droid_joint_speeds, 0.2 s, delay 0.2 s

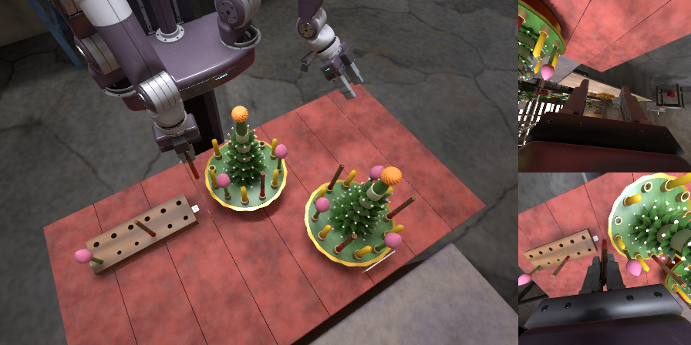R joints -12 7 20 121 -1 30 21, 354 -130 1063, 2 -1 -100, 15 99 -1, 12. L joints 32 4 33 132 0 -36 -1, 388 393 1069, 62 39 -68, -52 86 1, 56. Torso joints 793. Base. Camera 766 -149 1662, -40 23 -89, 50 86 0

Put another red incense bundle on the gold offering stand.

[-0.68, -0.17, -0.19, -0.06, 0.02, 0.43, 0.70, 1.00, 0.00, 0.00, 0.00, 0.00, 0.00, 0.00, 0.00, 0.41, 0.000, 0.000, 0.000, 0.00]
